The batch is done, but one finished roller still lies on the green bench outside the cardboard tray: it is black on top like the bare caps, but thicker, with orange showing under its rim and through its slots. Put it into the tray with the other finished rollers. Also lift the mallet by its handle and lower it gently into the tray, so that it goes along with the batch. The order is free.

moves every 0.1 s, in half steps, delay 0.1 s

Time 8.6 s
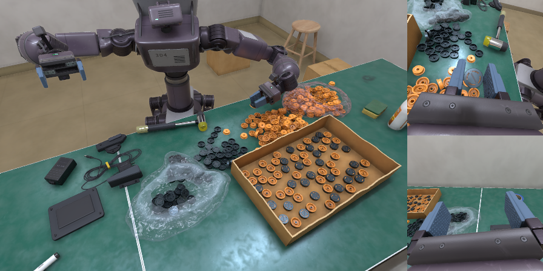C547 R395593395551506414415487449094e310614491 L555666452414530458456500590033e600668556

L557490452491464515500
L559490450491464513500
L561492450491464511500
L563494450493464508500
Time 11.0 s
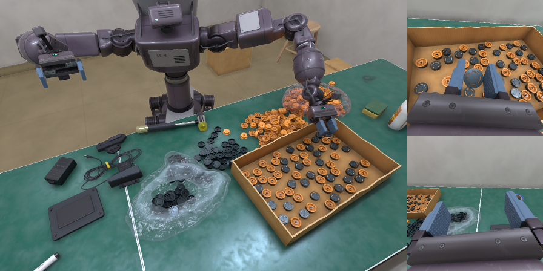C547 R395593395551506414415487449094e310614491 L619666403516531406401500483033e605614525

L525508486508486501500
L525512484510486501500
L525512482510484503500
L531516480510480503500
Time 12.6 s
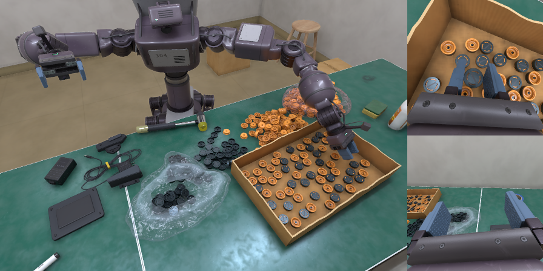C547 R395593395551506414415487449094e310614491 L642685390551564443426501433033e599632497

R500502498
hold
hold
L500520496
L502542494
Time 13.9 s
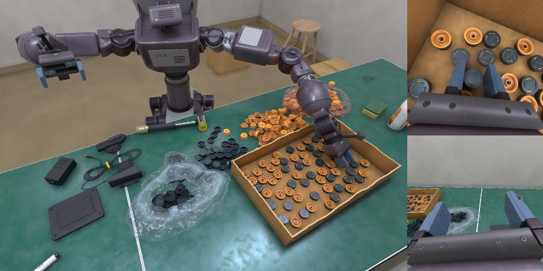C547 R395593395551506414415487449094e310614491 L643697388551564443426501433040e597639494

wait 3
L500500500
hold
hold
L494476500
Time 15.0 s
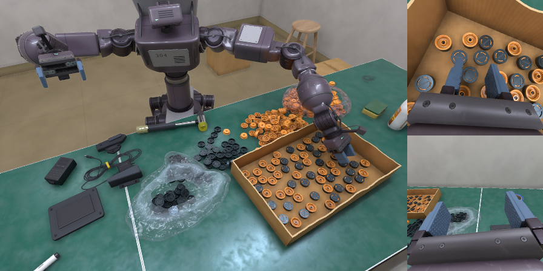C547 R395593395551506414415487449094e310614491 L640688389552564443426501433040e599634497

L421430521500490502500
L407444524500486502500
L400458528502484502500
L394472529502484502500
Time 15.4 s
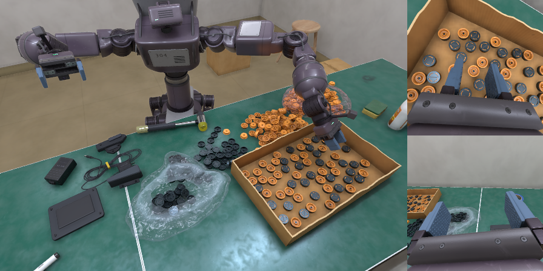C547 R395593395551506414415487449094e310614491 L621671395555565448432500427040e601623504

L392482529500484502500
L392492531500484502500
L390496531502484504500
L388500529502484504500
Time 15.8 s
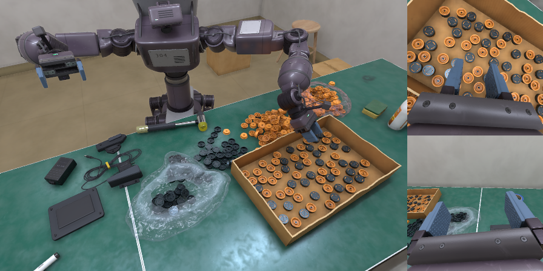C547 R395593395551506414415487449094e310614491 L599668402560566455440499420040e601622502

L388502529500484502500
L388504529500484502500
L388502531502484502500
L388502531502484504500
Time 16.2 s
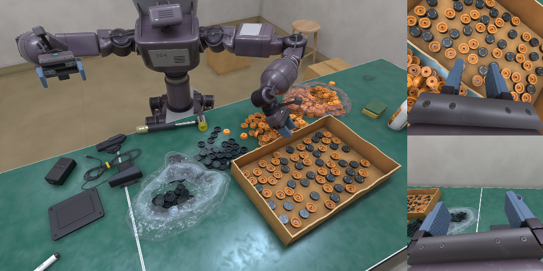C547 R395593395551506414415487449094e310614491 L576668408564567462450499414040e597628494

L388502531502484504500e468530438
L388502529500484502500e460518430
L388502529500484502500e453500427
L397500526500484502500e449476429
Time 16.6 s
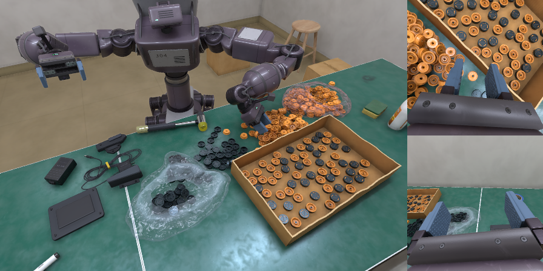C547 R395593395551506414415487449094e310614491 L554668415566569470460498408040e590631481

L407502526502486502500e446450433
L407502526502486502500e440434434
L400500528502486504500e428430430
L394500529502484504500e415438429
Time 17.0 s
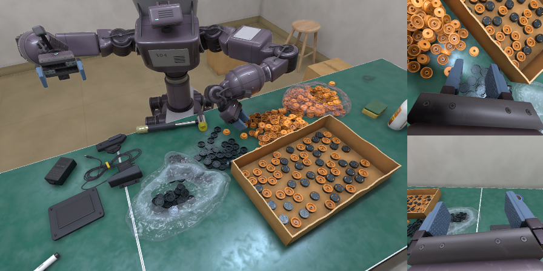C547 R395593395551506414415487449094e310614491 L533668421568570477470498405040e577619466

L392500529500484502500e408448432
L390500531500484502500e400452436
L388500533500484504500e392448445
L388500531502484504519e385444453
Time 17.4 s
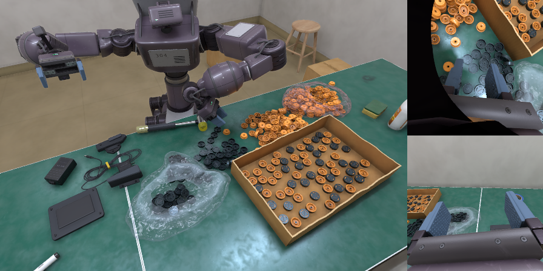C547 R395593395551506414415487449094e310614491 L511668428569571485481499402040e556608453

L390500531502484504500e379440461
L390500531500484502500e374440472
L390502529500484502500e369442482
L390502531500484504500e365444494
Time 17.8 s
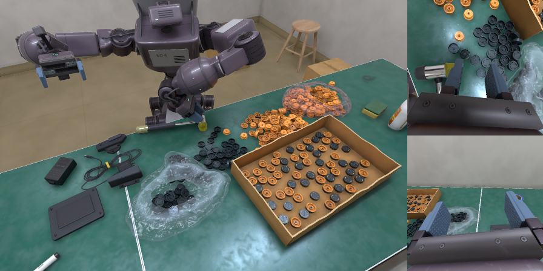C547 R395593395551506414415487449094e310614491 L488668434569572494492499400040e529596447

L390508533500484504500e372460500
L390512531500484504500e388492497
L392520531502486504500e401522492
L396524529502486504500e409534494
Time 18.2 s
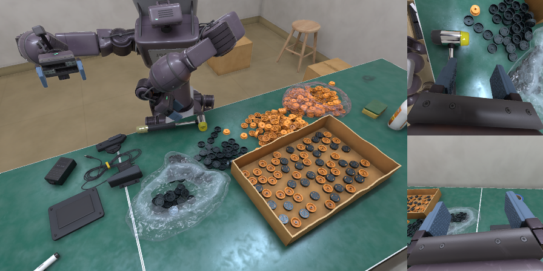C547 R395593395551506414415487449094e310614491 L464670441568573502504499400059e505593446

L401530526500486502500e414538499
L415532525500486502500e426540501
L437534520500490502500e444536501
L463530510500494502500
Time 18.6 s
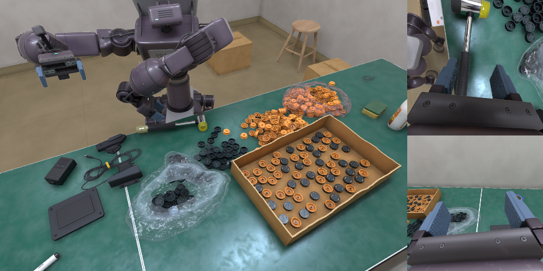C547 R395593395551506414415487449094e310614491 L445676447567574510514500401059e489601447

L482514503
L496502502
hold
hold
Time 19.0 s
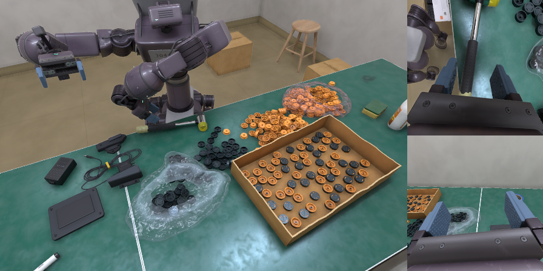C547 R395593395551506414415487449094e310614491 L442679448566574511516500401059e487602447

hold
L512516503
L525532508500502500500
L537552512
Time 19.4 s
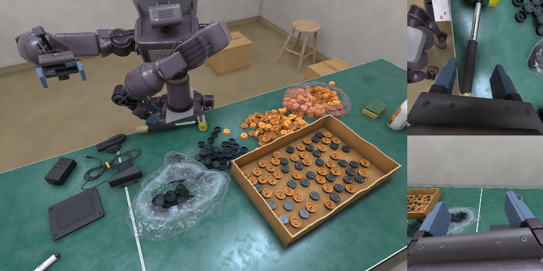C547 R395593395551506414415487449094e310614491 L443681448566574511516500401059e488604446

L539560512500502500500
L533558512500502500500e513526491
L525550508e506522494
L514540505
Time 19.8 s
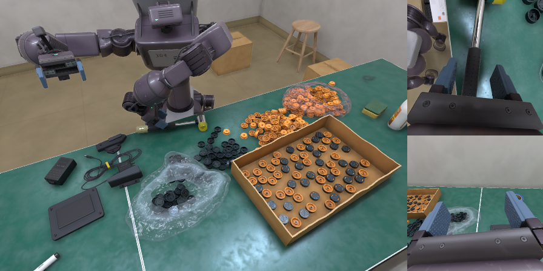C547 R395593395551506414415487449094e310614491 L450693451566574510514500401059e491610444

L510532501
L504518500
hold
hold
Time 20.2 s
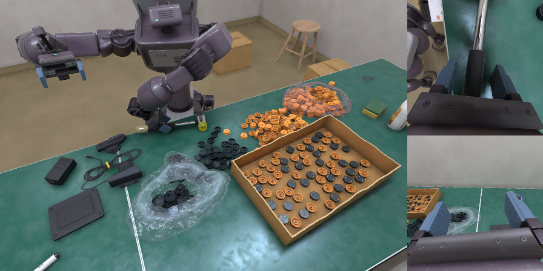C547 R395593395551506414415487449094e310614491 L452698451566574510514500401059e491613443

L500500500500500500460
L500500500500500500460
L500500500500500500460
hold
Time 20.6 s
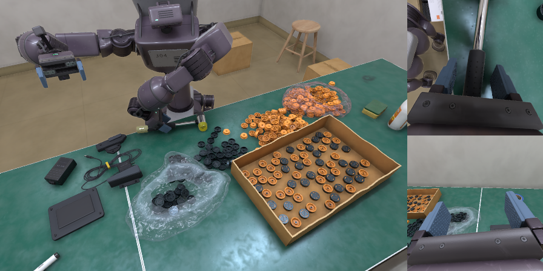C547 R395593395551506414415487449094e310614491 L452698451566574510514500401051e491613443

L500500500500500500460
L500500500500500500470
hold
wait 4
L500488500
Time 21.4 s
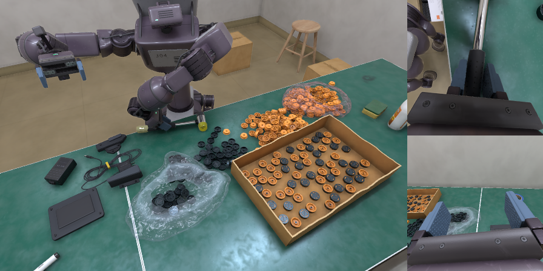C547 R395593395551506414415487449094e310614491 L452698451566574510514500401029e491613443

L500472500
L500454500
L498444500
L498442500e509458509
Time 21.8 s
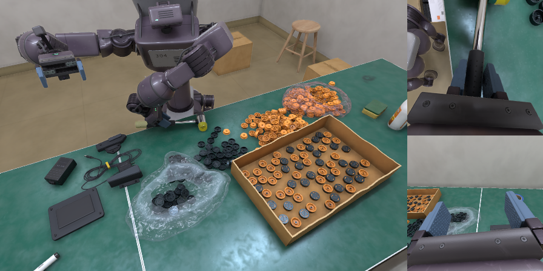C547 R395593395551506414415487449094e310614491 L452690451565576509514500401029e494607444

L500446500e503462510
L500464502e498478506
Le496494502
hold
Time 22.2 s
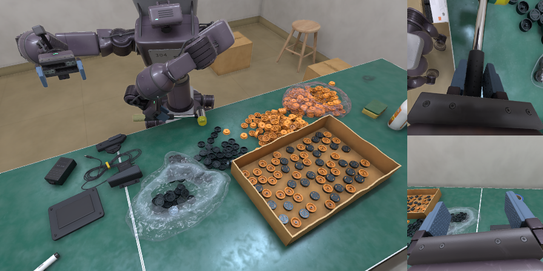C547 R395593395551506414415487449094e310614491 L452683451565576509514500401029e495602445

hold
L506472498502500494500
L517448491501500492500
L537430482
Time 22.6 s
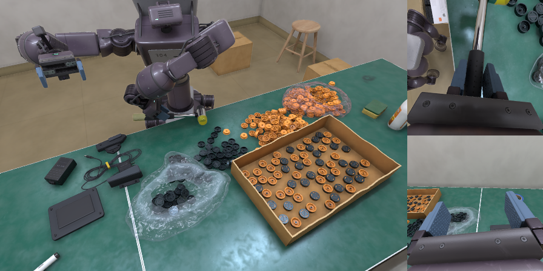C547 R395593395551506414415487449094e310614491 L454678450565575510514501401029e498599445

L557426474e561444512
L576434463e577448513
L589448456502502496500e585458515
L597464454502502494500e587476513
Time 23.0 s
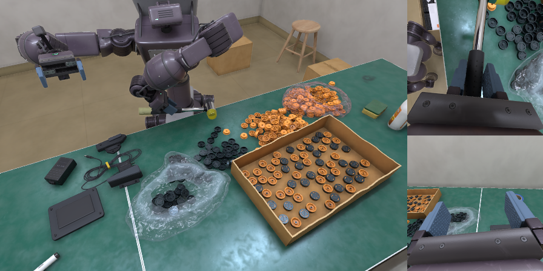C547 R395593395551506414415487449094e310614491 L468666443565575509513501401029e514589448

L599472452e585478517
L599482452502500494500e581488517
L601488450e579494519
L603494449e575500519
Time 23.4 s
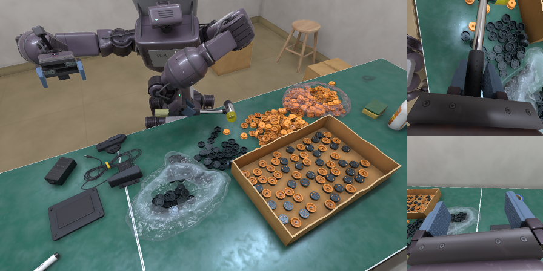C547 R395593395551506414415487449094e310614491 L489662432565575508511501401029e532587451

L603496449500500494500e571500522
L601498450e565502522
L601498450502500494500e564504524
L601496450502500494500e558506524
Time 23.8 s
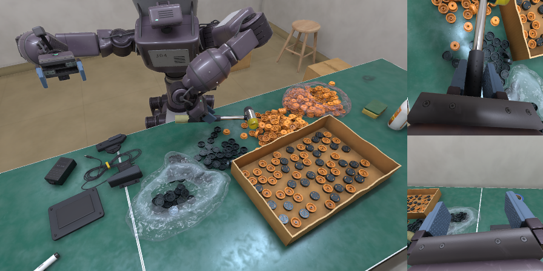C547 R395593395551506414415487449094e310614491 L510662422566575507510501401029e548588456

L601496450e552504525
L601498450500500494500e543506521
L603500449e541508521
L603498449502500494500e537510520
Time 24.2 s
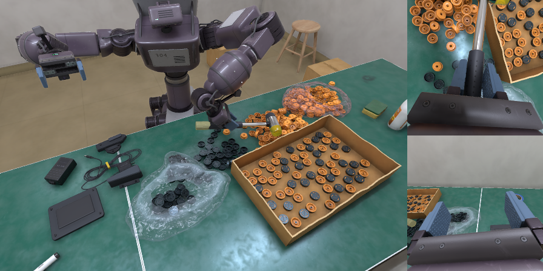C547 R395593395551506414415487449094e310614491 L529662412566575506509500400029e556589460

L603496449502502494500e531510516
L601500450e525512512
L601504448500500494500e520518507
L601508448500500494500e514520503
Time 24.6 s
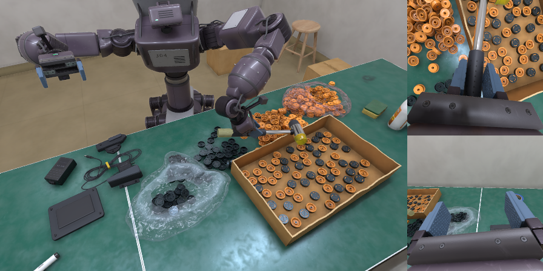C547 R395593395551506414415487449094e310614491 L553663400565575505507501400029e566593465

L599516450e510526497
L595528450e503530492
L591540452500502492500e499538484
L581550457e495544480
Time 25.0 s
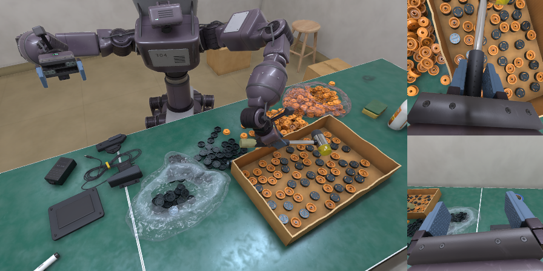C547 R395593394551506414415487449094e310614491 L573669390566575505506501400029e568599464

L568556466e491548477
L547554475500500494500e489544477
L527546480e487534483
L511524489e489518489
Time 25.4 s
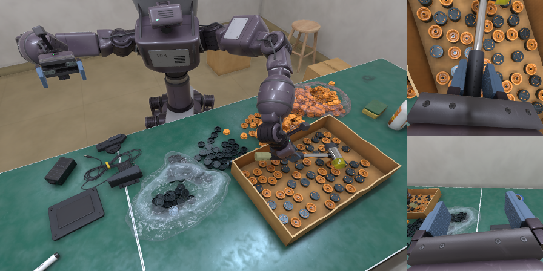C547 R395593394551506414415487449094e310614491 L584681385566575504505501400029e567608460

L502504498e492504495
Le494500496
hold
L500502498
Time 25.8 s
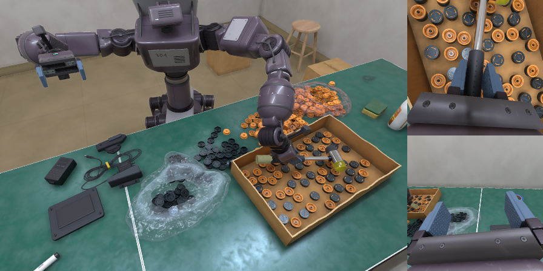C547 R395593395551506414415487449094e310614491 L585682384566575504505501400029e566609460

L502514496
L503528492500502494500
L501534492
L502524494
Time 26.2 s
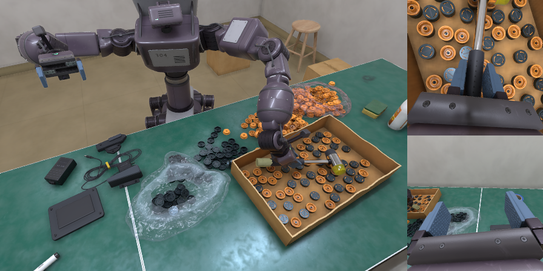C547 R395593395551506414415487449094e310614491 L585688383566575503505500400029e565613458

L500514498
L500512498
L500516498
L500520498502500496500
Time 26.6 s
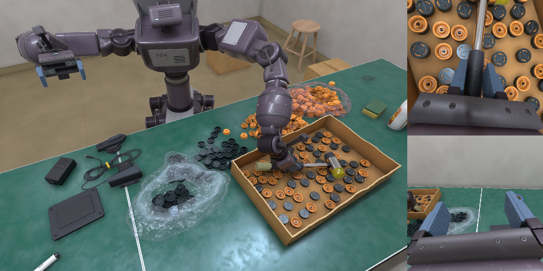C547 R395593395551506414415487449094e310614491 L585691382568573503505500400029e564616456

L502520498
L502516500e498506498
L500510500e498502500
Le500500502
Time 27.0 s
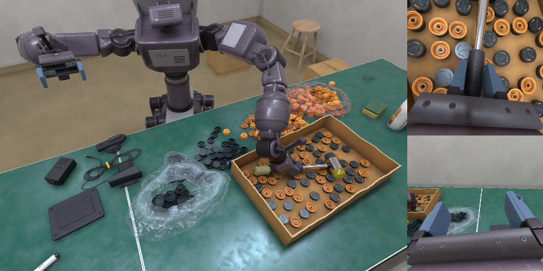C547 R395593395551506414415487449094e310614491 L586694382569573503505500400029e563618455

hold
hold
L500506500500500506514
hold
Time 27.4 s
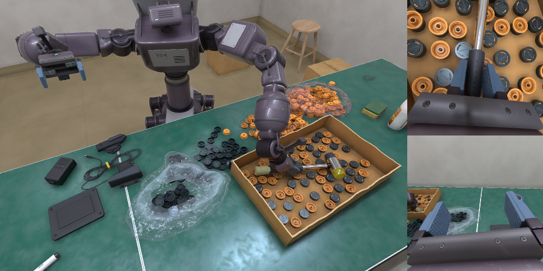C547 R395593395551506414415487449094e310614491 L586694382568573504505500400029e563618455

hold
hold
hold
hold
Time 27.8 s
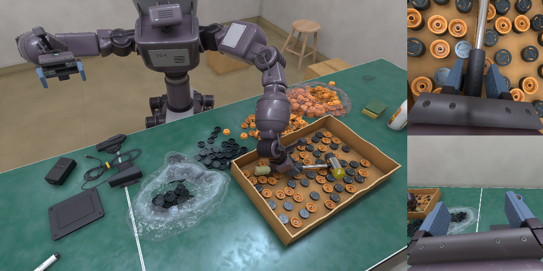C547 R395593395551506414415487449094e310614491 L586695382567574504505501400043e563618455

L500492502
L498476502
L498456502500500500540
L498430506500500500540e511450517
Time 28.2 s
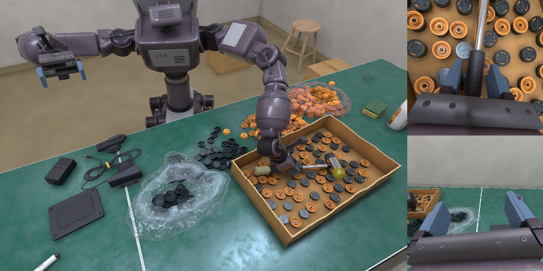C547 R395593395551506414415487449094e310614491 L585691382567574504505501400057e564616457

L495414514500500500537e515440523
L490408527e522436535
L484412537e529438542
L479422547e529440546
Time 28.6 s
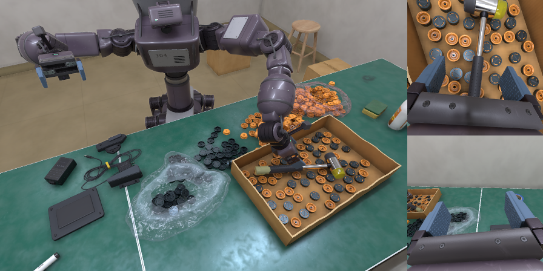C547 R395593395551506414415487449094e310614491 L583672387567574503504500400094e569602463

L477438554
L479454547
L485470541
L491488523
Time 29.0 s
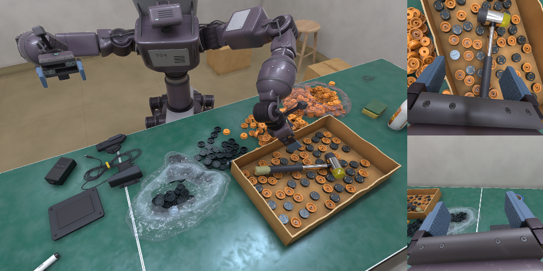C547 R395593395551506414415487449094e310614491 L579662397567574503504500400094e574595472

hold
hold
hold
hold
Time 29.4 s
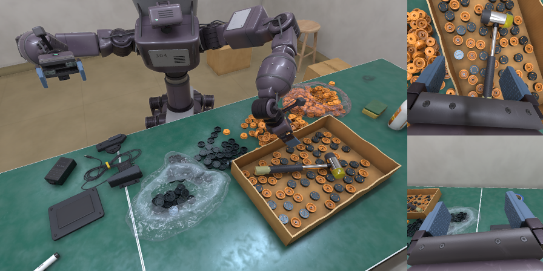C547 R395593395551506414415487449094e310614491 L579661398567574503505501400094e575594472

hold
L500500500
hold
hold
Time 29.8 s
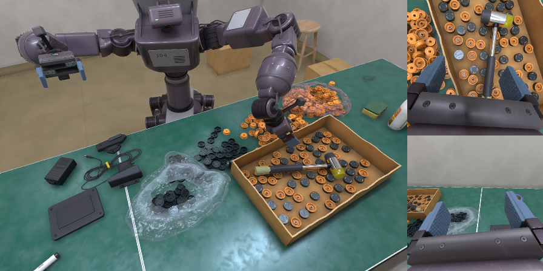C547 R395593395551506414415487449094e310614491 L579661398567574503505501400094e575594472

hold
hold
hold
hold
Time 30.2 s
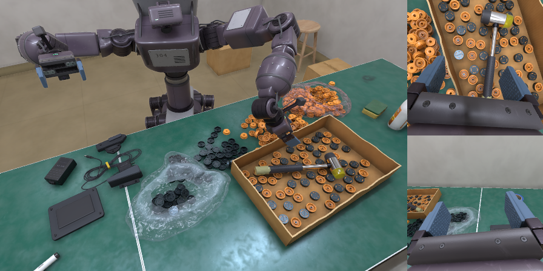C547 R395593395551506414415487449094e310614491 L579661398567574503505501400094e575594472

done
